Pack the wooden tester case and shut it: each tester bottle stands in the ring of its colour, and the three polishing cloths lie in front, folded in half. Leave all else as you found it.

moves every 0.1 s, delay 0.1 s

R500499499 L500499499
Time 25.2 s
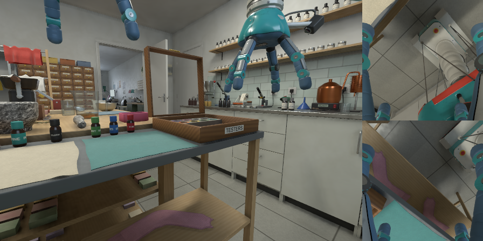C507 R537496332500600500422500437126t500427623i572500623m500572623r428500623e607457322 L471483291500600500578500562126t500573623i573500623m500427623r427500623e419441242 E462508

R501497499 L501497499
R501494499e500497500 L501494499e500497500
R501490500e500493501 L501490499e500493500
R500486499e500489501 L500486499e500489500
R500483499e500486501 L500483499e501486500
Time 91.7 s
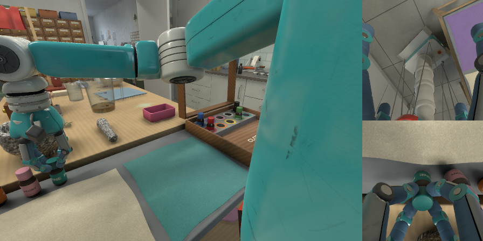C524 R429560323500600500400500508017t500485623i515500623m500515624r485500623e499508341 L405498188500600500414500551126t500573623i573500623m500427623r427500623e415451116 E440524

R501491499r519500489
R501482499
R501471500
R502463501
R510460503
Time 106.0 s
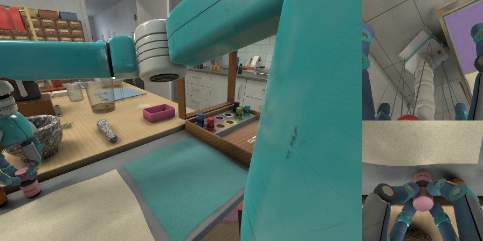C524 R419561315500600500400500508020t500485624i516500624m500518624r483500624e490506334 L405499188500600500414500551126t500573623i573500623m500427623r427500623e415451116 E440524

Rt500509495i487500493m500488494r512500494
Rt500514492i480500488m500481489r518500489
Rt500515491i479500487m500480488r520500488
Rt500514492i480500488
Rr519500489
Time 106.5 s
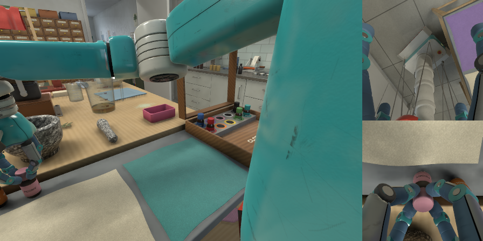C524 R419561315500600500400500508017t500487623i514500623m500517623r484500623e490506334 L405499188500600500414500551126t500573623i573500623m500427623r427500623e415451116 E440524

hold
hold
R501491500
R501482500
R501470500
R502461500e499480508
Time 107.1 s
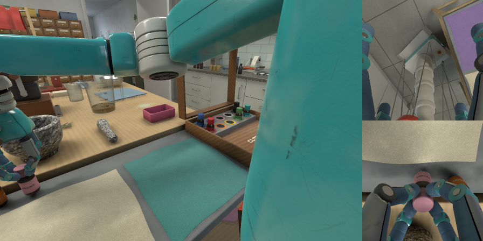C524 R420557315500600500400500508017t500487623i514500623m500517623r484500623e490504335 L405499188500600500414500551126t500573623i573500623m500427623r427500623e415451116 E440524

R511460503
R523464507
R536477512
R544490515
R548496515
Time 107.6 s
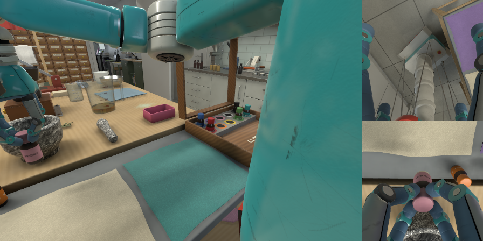C524 R428540318499600501400499508017t500487623i514500623m500517623r484500623e496497343 L405499188500600500414500551126t500573623i573500623m500427623r427500623e415451116 E440524

R548496515
R547497518
R545497521
R542498525
R540498529
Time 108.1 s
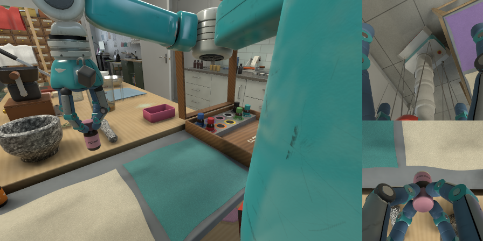C524 R454538328499600500400499508017t500487623i514500623m500517623r484500623e520497356 L405499188500600500414500551126t500573623i573500623m500427623r427500623e415451116 E440524

R539499531
R538499531
R538499530
R538498530
R539498531
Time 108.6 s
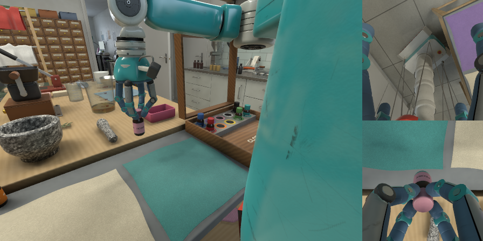C524 R475538345500600500400500508017t500487623i514500623m500517623r484500623e546490361 L405499188500600500414500551126t500573623i573500623m500427623r427500623e415451116 E440524

R539499531
R539499531
R538499531
R538499531
R539499531
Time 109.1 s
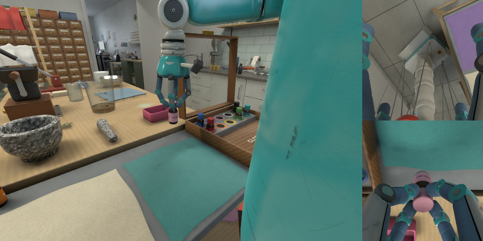C524 R496538362499600500400499508017t500487623i514500623m500517623r484500623e568476358 L405499188500600500414500551126t500573623i573500623m500427623r427500623e415451116 E440524

R539499531
R538499532
R537499533
R536499534
R535499535
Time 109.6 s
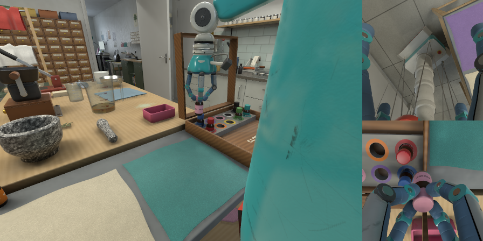C524 R516538379499600500400499508017t500487623i514500623m500517623r484500623e577458350 L405499188500600500414500551126t500573623i573500623m500427623r427500623e415451116 E440524

R534499537501500499500
R533500537
R531503536
R524514527
R516525517
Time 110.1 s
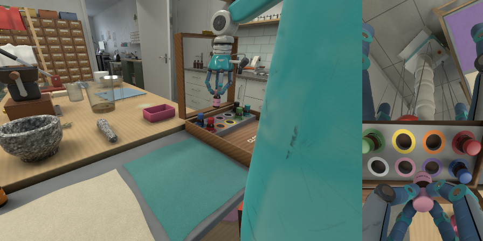C524 R534539399500600500400500508017t500487623i514500623m500517623r484500623e578456349 L405499188500600500414500551126t500573623i573500623m500427623r427500623e415451116 E440524

R508525508
R503519502
R500509500
hold
hold
